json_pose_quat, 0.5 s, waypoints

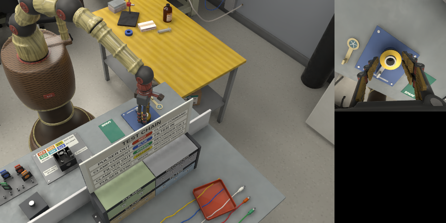R 645 411 53, 0 -1 -100, 74 -67 1, 66. Base. Camera 1528 52 1261, -55 30 -78, 44 90 4
{"arm": {"position": [0.645, 0.411, 0.053], "rotation": [0.004, 0.914, 0.406, -0.002], "gripper": 0.066}, "base": [0.000, 0.000, 0.000]}

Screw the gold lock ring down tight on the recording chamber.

{"arm": {"rotation": [0.001, 0.772, 0.636, -0.003]}}
